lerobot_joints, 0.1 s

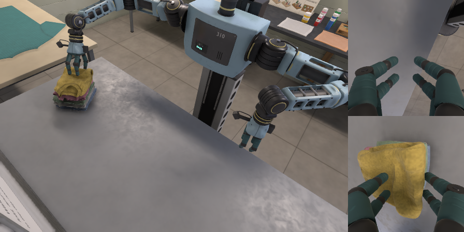R joints 61 89 -69 89 -75 61 -39, 486 -483 125, 37 24 -90, -75 -50 -44, 61, tips 18 -39 131, 19 39 131, -19 39 131, -19 -39 131. L joints 91 97 -90 137 -90 90 -125, 318 339 151, 0 0 -100, -97 -26 -1, 27, tips 19 22 131, 19 -21 131, -19 -21 131, -19 21 131. Torso joints 680. Base. Camera 886 377 787, -56 -38 -74, -63 77 9
{"right_j1.pos": 61.3, "right_j2.pos": 88.8, "right_j3.pos": -68.9, "right_j4.pos": 89.2, "right_j5.pos": -74.7, "right_j6.pos": 61.0, "right_j7.pos": -38.6, "right_grip.pos": 55, "right_thumb_x.pos": 18.4, "right_thumb_y.pos": -38.7, "right_thumb_z.pos": 131.0, "right_index_x.pos": 18.6, "right_index_y.pos": 38.8, "right_index_z.pos": 131.2, "right_middle_x.pos": -18.6, "right_middle_y.pos": 38.9, "right_middle_z.pos": 130.9, "right_ring_x.pos": -18.6, "right_ring_y.pos": -38.7, "right_ring_z.pos": 131.1, "left_j1.pos": 90.6, "left_j2.pos": 97.1, "left_j3.pos": -90.3, "left_j4.pos": 136.9, "left_j5.pos": -90.1, "left_j6.pos": 90.0, "left_j7.pos": -125.3, "left_grip.pos": 24, "left_thumb_x.pos": 18.9, "left_thumb_y.pos": 21.6, "left_thumb_z.pos": 131.4, "left_index_x.pos": 18.6, "left_index_y.pos": -21.3, "left_index_z.pos": 130.8, "left_middle_x.pos": -18.6, "left_middle_y.pos": -21.0, "left_middle_z.pos": 130.7, "left_ring_x.pos": -18.6, "left_ring_y.pos": 21.2, "left_ring_z.pos": 131.1, "t1.pos": 680.1, "forward.pos": 0.0, "left.pos": 0.0, "turn_left.pos": 0.0}

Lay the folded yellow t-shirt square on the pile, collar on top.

{"right_j1.pos": 61.2, "right_j2.pos": 90.5, "right_j3.pos": -68.9, "right_j4.pos": 90.1, "right_j5.pos": -73.7, "right_j6.pos": 61.1, "right_j7.pos": -39.4, "right_grip.pos": 55, "right_thumb_x.pos": 18.4, "right_thumb_y.pos": -38.6, "right_thumb_z.pos": 131.0, "right_index_x.pos": 18.6, "right_index_y.pos": 38.6, "right_index_z.pos": 130.7, "right_middle_x.pos": -18.6, "right_middle_y.pos": 38.5, "right_middle_z.pos": 131.0, "right_ring_x.pos": -18.6, "right_ring_y.pos": -38.9, "right_ring_z.pos": 131.1, "left_j1.pos": 90.5, "left_j2.pos": 97.1, "left_j3.pos": -90.3, "left_j4.pos": 136.9, "left_j5.pos": -90.1, "left_j6.pos": 90.0, "left_j7.pos": -125.3, "left_grip.pos": 24, "left_thumb_x.pos": 18.9, "left_thumb_y.pos": 22.2, "left_thumb_z.pos": 131.4, "left_index_x.pos": 18.6, "left_index_y.pos": -21.8, "left_index_z.pos": 130.9, "left_middle_x.pos": -18.6, "left_middle_y.pos": -21.5, "left_middle_z.pos": 130.6, "left_ring_x.pos": -18.6, "left_ring_y.pos": 21.8, "left_ring_z.pos": 130.6, "t1.pos": 680.1, "forward.pos": 0.0, "left.pos": 0.0, "turn_left.pos": 0.0}
